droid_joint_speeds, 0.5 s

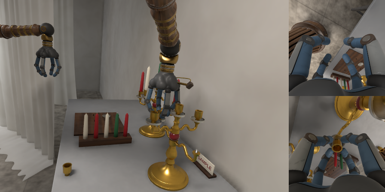R joints 63 91 -114 91 91 -66 -116, 675 -478 223, 0 1 -100, -81 58 0, 38, tips 0 -29 179, 29 0 179, 0 29 179, -29 0 178. L joints 84 66 -100 132 66 -98 -83, 471 359 259, 0 0 -100, 66 75 0, 59, tips 0 40 179, 39 0 179, 0 -39 179, -39 0 179. Torso joints 467. Camera 93 -936 468, 69 68 -24, 71 -69 11

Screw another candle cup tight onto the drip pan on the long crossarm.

[0.01, 0.00, 0.01, 0.01, -0.01, 0.00, -1.54, 0.80, 0.000, 0.000, 0.000, 0.000, 0.000, 0.000, 0.000, 0.000, 0.000, 0.000, 0.000, 0.000, 0.00, 0.00, 0.01, 0.00, 0.01, -0.01, 0.00, 0.70, 0.000, 0.000, 0.000, 0.000, 0.000, 0.000, 0.000, 0.000, 0.000, 0.000, 0.000, 0.000, -0.004]
